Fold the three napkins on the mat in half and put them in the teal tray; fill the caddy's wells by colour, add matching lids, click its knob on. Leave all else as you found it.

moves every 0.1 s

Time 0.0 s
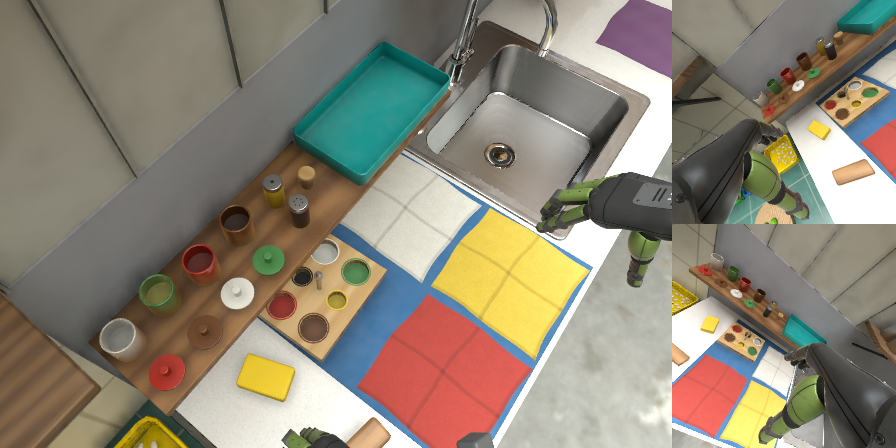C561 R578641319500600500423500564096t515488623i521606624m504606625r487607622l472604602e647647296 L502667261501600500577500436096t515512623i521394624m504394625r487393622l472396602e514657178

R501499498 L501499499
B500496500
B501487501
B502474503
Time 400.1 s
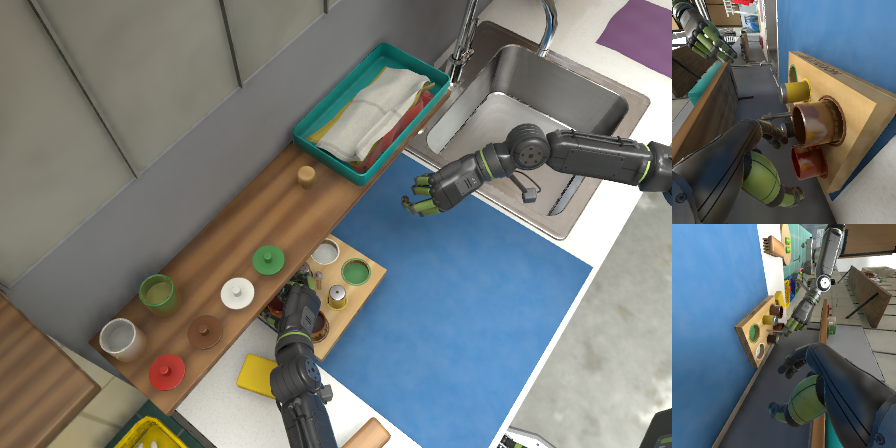C561 R542716388439566544441500419043t515518625i524575625m506576625r490540566l479539560e657683370 L475739341441559555437508423067t515495625i524413626m506412626r490459561l478460556e513697226

L508483490r500500502
L512486487r500500502
L515489484r500500502l501500501
L517490482r500500502
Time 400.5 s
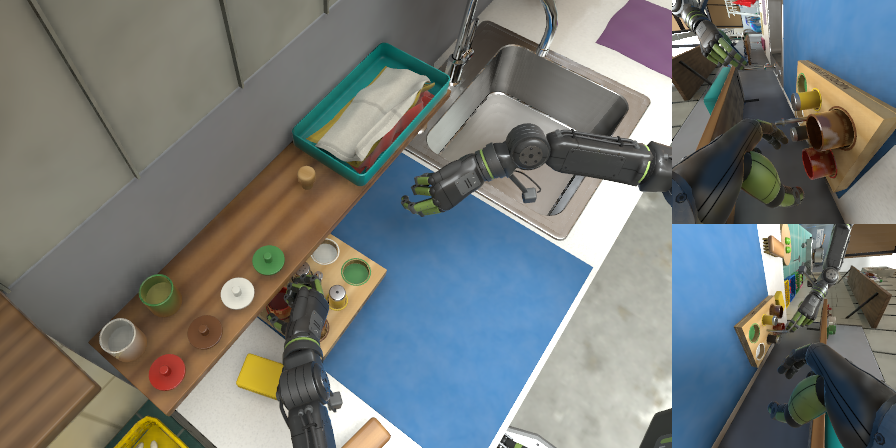C561 R542716388439566544441500419043t515518625i524575625m506576625r490540566l479539560e657684370 L480733336441559555437508423067t515494625i524413626m506412626r490459564l478460558e510690219

L518489479l500500501
L518487477r500501501
L516485477r500501501e497480479
L513485479e498487482
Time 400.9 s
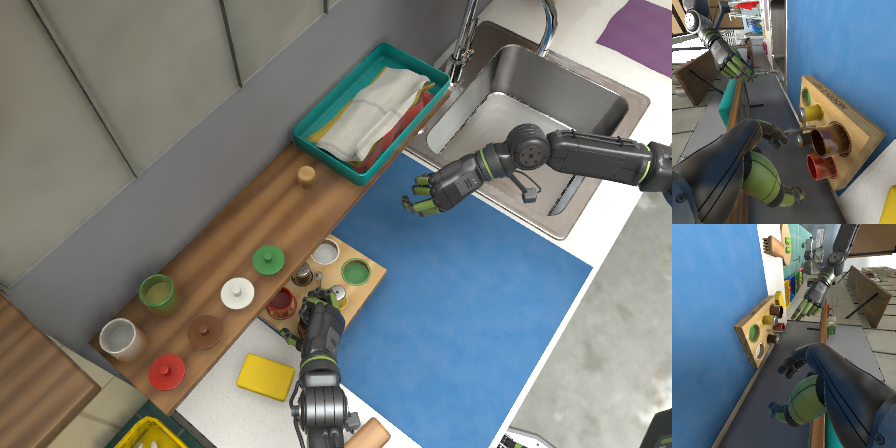C561 R542716387439566544441500419043t515518625i524575625m506576625r490540566l479539560e657683370 L487727327441559555436508423067t515494625i524413626m506412626r490460566l478460559e508680209

L508491487500499500500e499496490
hold
hold
hold
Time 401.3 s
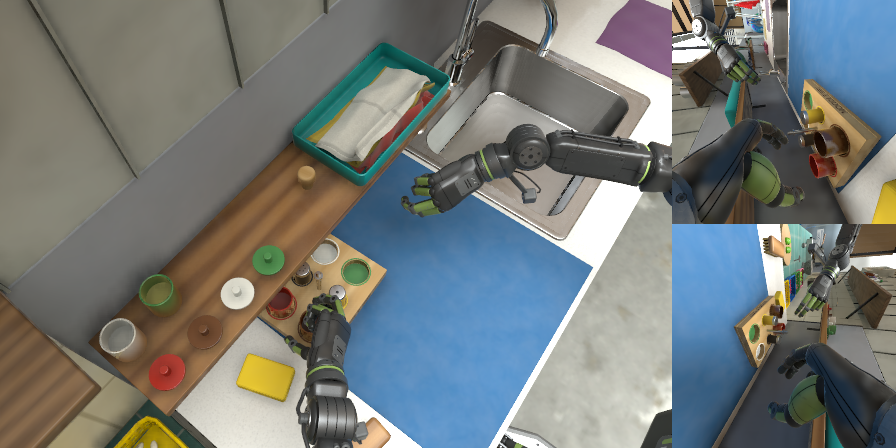C561 R542716387439566544441500419043t515518625i524575625m506576625r490540566l479539560e657683370 L489725324440559555437508423067t515494625i524413626m506412626r490460566l478460559e508679206

hold
hold
L502499498
L502500499
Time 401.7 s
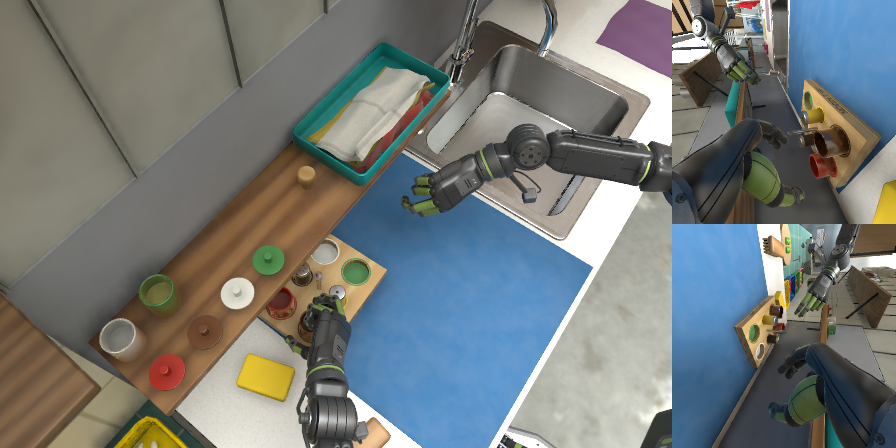C561 R542716387439566544441500419043t515518625i524575625m506576625r490540566l479539560e657683370 L489725324440559555437508423067t515494625i524413626m506412626r490460566l478460559e508679206

L502500499
L502499499500500499500
hold
hold
